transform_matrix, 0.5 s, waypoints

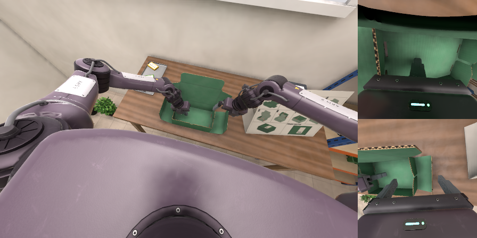R 486 -140 963, 17 21 -96, 3 -98 -21, 110. L 476 74 838, 7 -39 -92, 3 -92 39, 0. Base. Camera 109 16 1558, 40 12 -91, 28 -96 0
right matrix: 0.985 0.033 0.167 0.486 -0.004 -0.977 0.213 -0.140 0.170 -0.210 -0.963 0.963; gripper: 0.110
left matrix: 0.997 0.030 0.068 0.476 0.054 -0.919 -0.391 0.074 0.051 0.394 -0.918 0.838; gripper: 0.000
base: 0.000 0.000 0.000

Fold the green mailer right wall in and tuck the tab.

right matrix: 0.986 0.032 0.166 0.490 -0.021 -0.951 0.309 -0.138 0.168 -0.308 -0.936 0.885
left matrix: 0.999 0.024 0.048 0.476 0.042 -0.903 -0.428 0.073 0.033 0.430 -0.902 0.830
